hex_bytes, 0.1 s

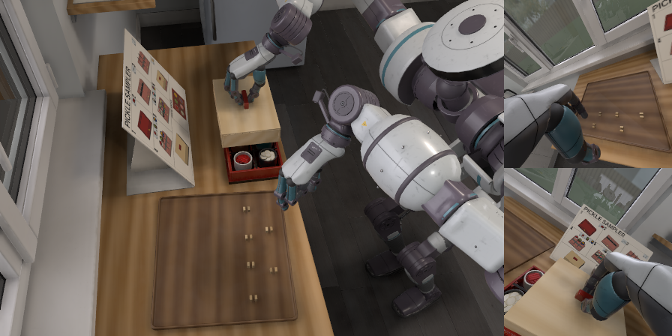R -24 947 1079, -6 100 -2, -99 -6 -16, 8, tips 21 42 153, 29 70 155, 6 71 155. L 104 911 698, 0 100 -1, 78 1 63, 41, tips 22 -16 153, 21 -100 155, 9 -55 93. Base. Camera 1102, 0 76 65, 100 0 0

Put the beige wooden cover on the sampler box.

8E57EA816815826812FFF800800800800800800800800800800800800800800800A6D800800800800800800800800800800800800
